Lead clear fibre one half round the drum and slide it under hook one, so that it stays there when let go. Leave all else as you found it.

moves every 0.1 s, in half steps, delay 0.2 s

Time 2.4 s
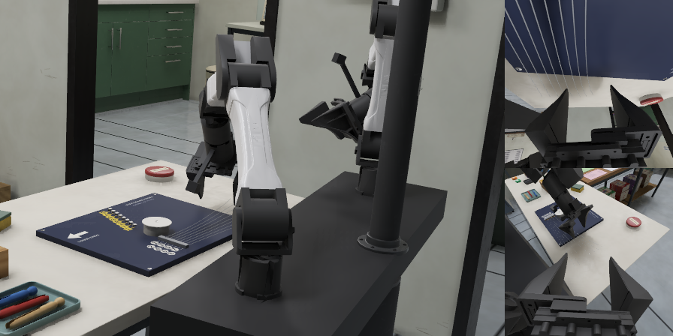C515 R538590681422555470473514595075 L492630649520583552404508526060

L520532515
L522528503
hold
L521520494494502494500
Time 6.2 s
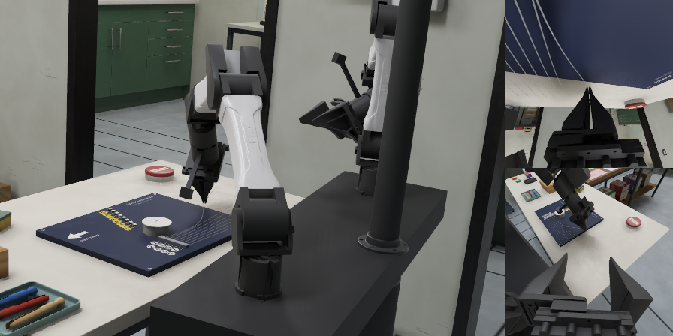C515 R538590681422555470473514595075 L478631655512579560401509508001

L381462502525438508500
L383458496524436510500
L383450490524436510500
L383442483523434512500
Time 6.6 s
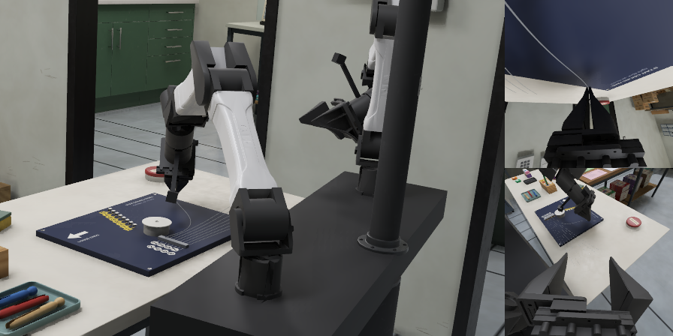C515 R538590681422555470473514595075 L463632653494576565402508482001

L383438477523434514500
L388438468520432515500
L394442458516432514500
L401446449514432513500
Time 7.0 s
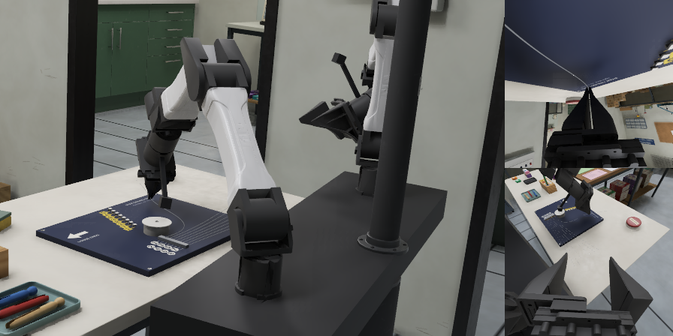C515 R538590681422555470473514595075 L451632649477573564409506460001

L409450439511432512500
L420456426506432508500
L430462415502432507500
L440462410500430506500
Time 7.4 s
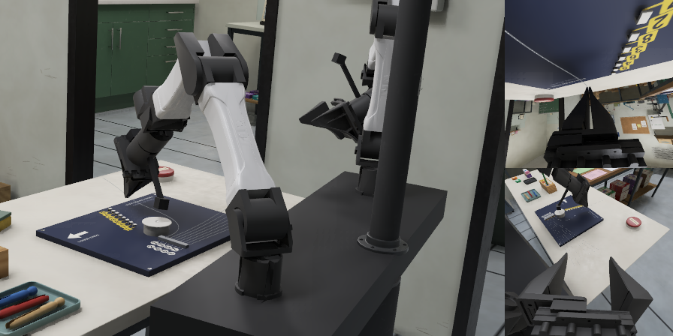C515 R538590681422555470473514595075 L439630640455571554425504434001

L448464404500430506500
L458466401500430506500
L467470398498430506500
L474474396498430506500
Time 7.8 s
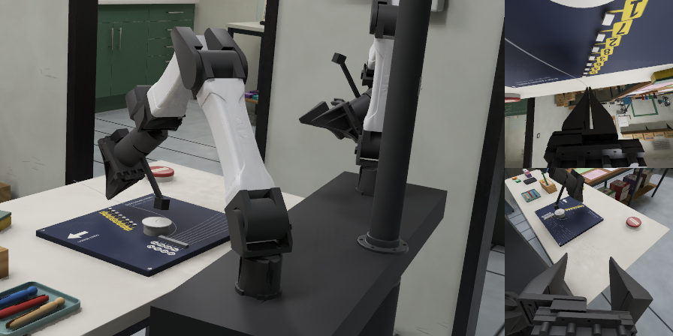C515 R538590681422555470473514595075 L433629630443571541443502418001

L482476399498430506500
L497478404498432506500
L512478409498434506500
L519476413498434506500
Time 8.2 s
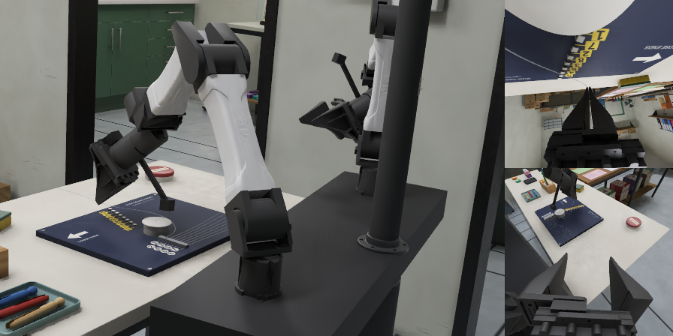C515 R538590681422555470473514595075 L430629617432570520472500404001

L523476415497432508500
L526490418496432507500
L533504421492432506500
L537506424492432506500
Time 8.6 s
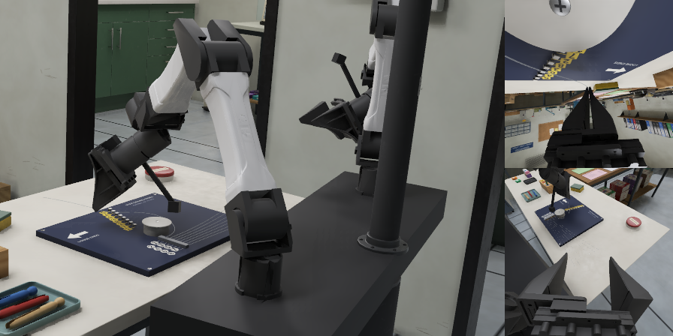C515 R538590681422555470473514595075 L432629608429570502496499400001

L537502428492430506500
L540504433493430508500
L549512432490430505500
L559520431487430500500
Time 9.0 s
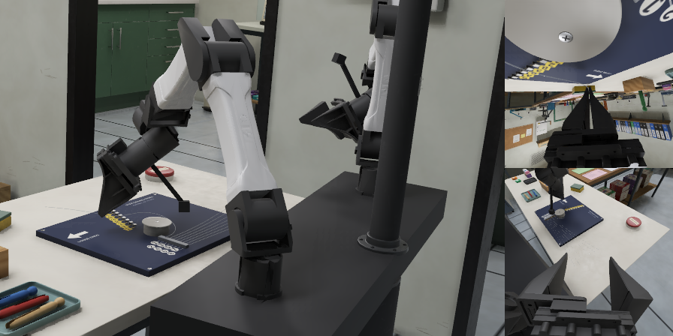C515 R538590681422555470473514595075 L436628599431569479528499404001

L565522440489434496500
L557516450490442499500
L550512458492452499500
L540510469492466497500
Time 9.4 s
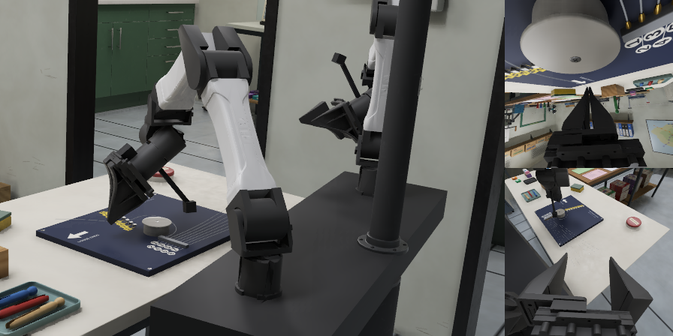C515 R538590681422555470473514595075 L443630593440568458554496416001

hold
hold
hold
hold
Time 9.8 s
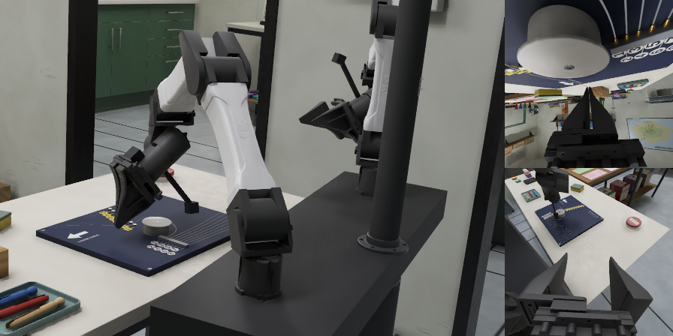C515 R538590681422555470473514595075 L446630590445567450564495423001

hold
L510518501
L508532501499498496500
L506548500502500494500
L501558496502502494500
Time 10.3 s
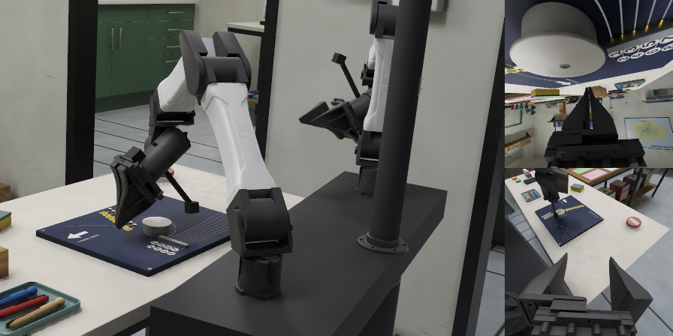C515 R538590681422555470473514595075 L447629589446566448565495425001

L493562496
L482548504501504496500
L466532520504504499500
L453518526503506503500
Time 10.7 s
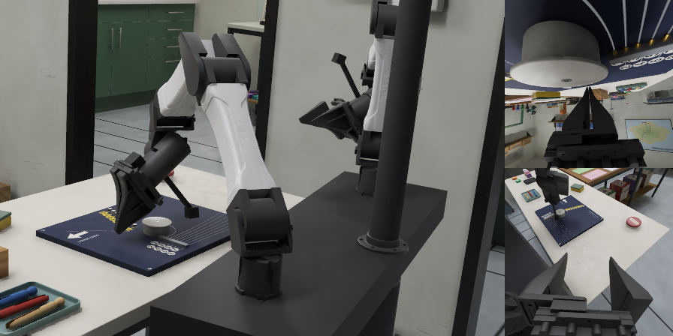C515 R538590681422555470473514595075 L446633589446567450565496424001

L445510532
L447510537504508499500
L455514533506508494500
L456516525506510489500
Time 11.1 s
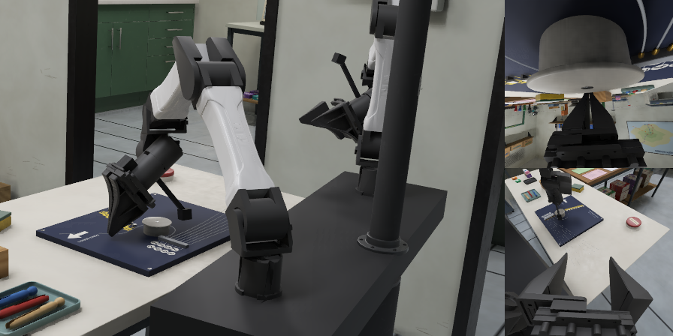C515 R538590681422555470473514595075 L441634592445568452564498423001

L454516522507510486500
L450516523508510484500
L450516523510510484500
L455516521509510486500
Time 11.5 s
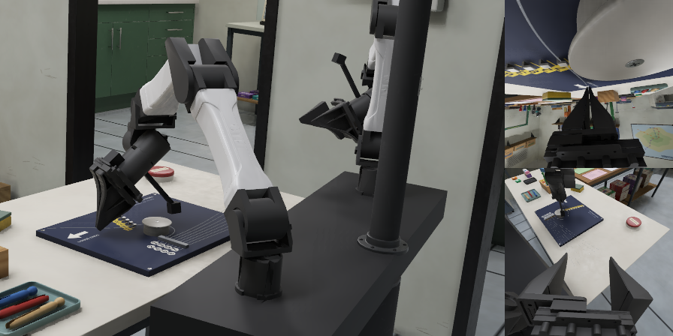C515 R538590681422555470473514595075 L434633595445571456561499421001

L464520517506510489500
hold
L487524513
hold
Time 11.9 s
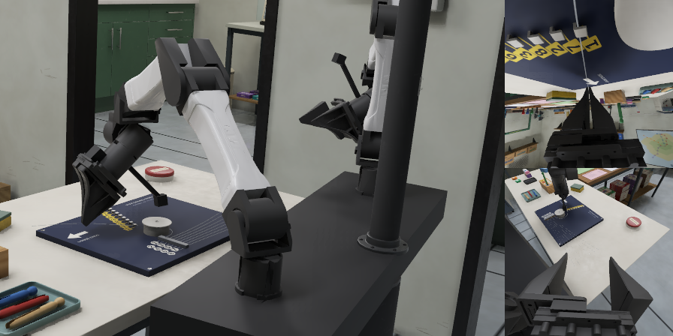C515 R538590681422555470473514595075 L428633597446574460559499419001

L497522509
L497520509502502494536
hold
hold
